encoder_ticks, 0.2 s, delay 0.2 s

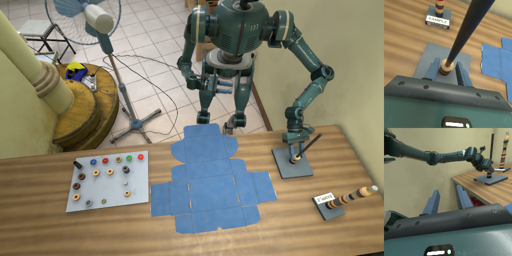R joints -12 13 -8 128 -87 70 -65, 303 -18 162, 11 99 1, 99 -11 1, 42. L joints 56 48 -69 91 21 -62 -109, 633 312 77, 74 22 -64, 28 -96 0, 39. Torso joints 382. Base. Camera 1093 -172 967, -54 -3 -84, -8 100 1
1913,2199,1956,3507,1062,2839,1309,42,2689,2590,1266,3086,2292,1342,803,39,382,0,0,2048

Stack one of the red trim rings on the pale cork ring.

1913,2199,1956,3508,1062,2839,1309,42,2686,2618,1271,3160,2294,1301,817,39,382,0,0,2048
